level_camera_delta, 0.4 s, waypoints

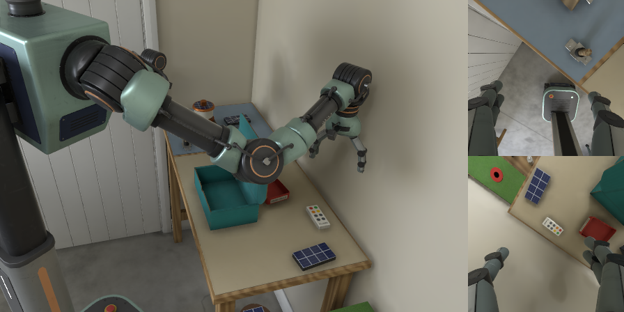R 305 578 861, 5 100 4, -83 2 56, 116, tips 0 -67 146, 12 66 147, -12 66 147. L -266 717 1306, 0 100 0, 79 0 -61, 126, tips 0 75 145, 12 -74 147, -12 -74 147. Base. Camera 836, 2 56 83, 100 -4 0

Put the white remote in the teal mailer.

R491592520503547497501t500500500i500500500m500500500 L499500500500500500500 B500500500
